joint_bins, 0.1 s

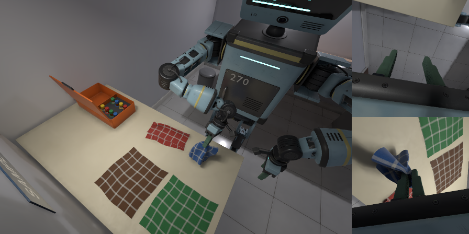R joints 87 18 -103 117 46 -92 23, 392 -48 155, 49 -10 -87, 85 -14 50, 8. L joints 108 47 -125 120 -97 63 -18, 361 231 139, 0 0 -100, -100 0 0, 54. Torso joints 519. Base. Camera 855 31 831, -58 -33 -74, -54 84 6

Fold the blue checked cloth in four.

126 127 129 133 130 124 133 15 128 128 128 128 128 128 128 126 128 128 128 128
